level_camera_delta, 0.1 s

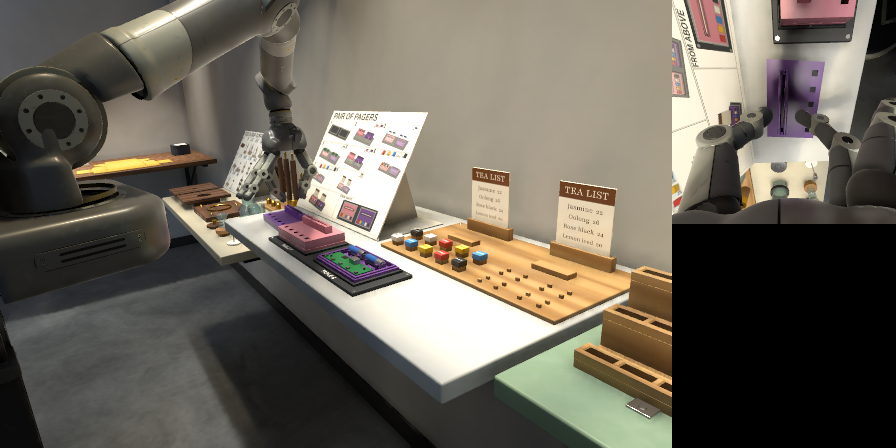R -133 255 1169, 6 99 -13, -91 0 -42, 30, tips 0 -28 176, 30 122 159, 0 25 178, -30 125 157. Base. Camera 327, -2 29 96, 100 7 0

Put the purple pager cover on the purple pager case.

R500506500501499500501t500500500i500503497m500500500r500500500 B500500500
